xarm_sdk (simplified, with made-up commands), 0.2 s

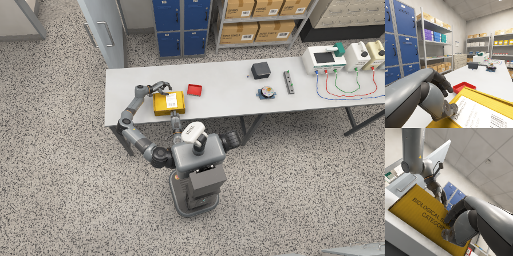R 465 42 950, 83 -15 -53, 52 -10 85, 14, tips 17 32 123, 25 62 124, 6 62 125, -13 40 67. L 632 30 1012, -31 -63 -71, -67 68 -31, 26, tips 18 -25 123, 25 -68 124, 6 -68 124, -13 -40 67. Base. Camera -316 195 2639, 35 -14 -93, -30 -95 3
right.set_servo_cartesian([464.5, 41.9, 950.5, 122.1, -0.1, 79.5])
right.set_gripper_position(125)
right.move_thumb(16.7, 31.6, 123.2)
right.move_index(24.9, 62.2, 124.3)
right.move_middle(5.6, 62.1, 124.6)
right.move_ring(-13.1, 40.2, 66.6)
left.set_servo_cartesian([632.1, 29.6, 1011.9, -156.3, -38.8, -150.9])
left.set_gripper_position(231)
left.move_thumb(18.1, -25.4, 123.3)
left.move_index(25.4, -67.9, 124.4)
left.move_middle(5.6, -68.2, 124.5)
left.move_ring(-13.1, -40.3, 66.7)
base.move(0.0, 0.0, 0.0)

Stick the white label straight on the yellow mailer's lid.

right.set_servo_cartesian([464.4, 41.9, 950.5, 122.1, 0.0, 79.4])
right.set_gripper_position(134)
right.move_thumb(16.8, 31.4, 123.2)
right.move_index(24.8, 62.4, 124.4)
right.move_middle(5.6, 63.1, 125.0)
right.move_ring(-13.1, 40.2, 67.3)
left.set_servo_cartesian([628.0, 30.6, 1005.7, -156.3, -38.4, -150.6])
left.move_thumb(16.8, -24.8, 123.4)
left.move_index(25.3, -67.9, 124.8)
left.move_middle(5.6, -67.9, 125.0)
left.move_ring(-13.2, -40.5, 66.6)
